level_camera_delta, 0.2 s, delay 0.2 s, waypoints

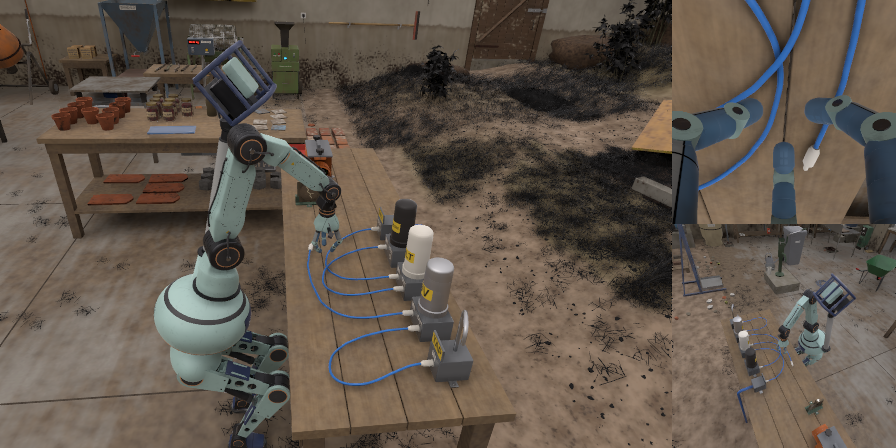R -4 930 1442, -1 100 6, -94 -3 33, 37, tips 0 -27 147, 23 13 147, -23 13 147. Base. Camera 1015, 2 50 87, 100 -4 0

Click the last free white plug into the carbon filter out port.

R454519560501474502501t500500500i500500500m500500500 B500500500
